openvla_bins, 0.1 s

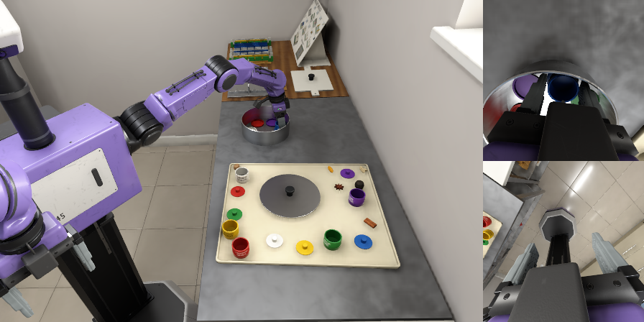R -300 199 549, 6 76 64, -67 50 -54, 94. L 171 -160 1451, 21 74 64, 10 64 -77, 56. Base. Camera 857, -6 -76 -64

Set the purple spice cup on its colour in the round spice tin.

128 128 128 128 128 128 255 128 122 123 128 128 128 151 128 128 128
